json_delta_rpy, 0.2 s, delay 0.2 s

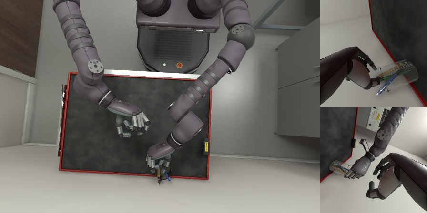R 762 -148 235, 92 24 -31, -24 97 4, 9, tips 16 24 121, 16 61 122, 7 35 80, -9 32 70, -22 32 62. L 896 -60 110, 88 0 -47, -1 100 -2, 10, tips 16 -22 140, 15 -60 141, 7 -36 76, -9 -33 68, -22 -32 60. Camera 718 -56 1011, -9 -1 -100, -6 100 -1

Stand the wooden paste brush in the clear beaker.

{"left": {"position": {"x": -2.5, "y": -0.1, "z": 3.9}, "grip": 0.15, "thumb": {"thumb_x": 0.0, "thumb_y": 4.9, "thumb_z": 0.0}, "index": {"index_x": 0.0, "index_y": -5.1, "index_z": 0.0}, "middle": {"middle_x": 0.0, "middle_y": 0.1, "middle_z": 1.6}, "little": {"little_x": 0.0, "little_y": 0.2, "little_z": 1.3}}}
